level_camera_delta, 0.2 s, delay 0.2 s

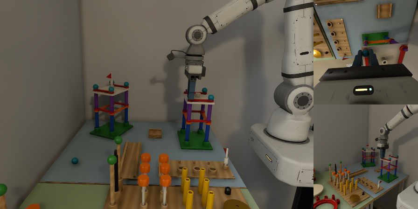R 140 220 859, 0 100 0, -1 0 100, 21. Camera 433, 1 29 96, 100 -4 0

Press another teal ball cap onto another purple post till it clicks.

R501511500500500500479
